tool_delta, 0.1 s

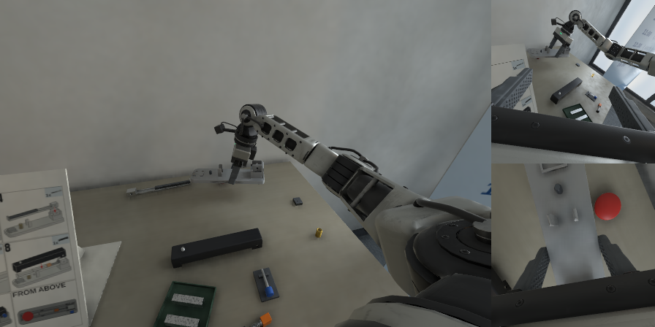R -41 368 534, -30 95 1, 4 0 100, 70. L -333 165 138, 70 19 69, 72 -17 -68, 110. Base. Camera 1207, 0 52 85, 100 0 0

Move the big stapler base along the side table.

R525481484496502511489 L500501499500500500500 B500500500
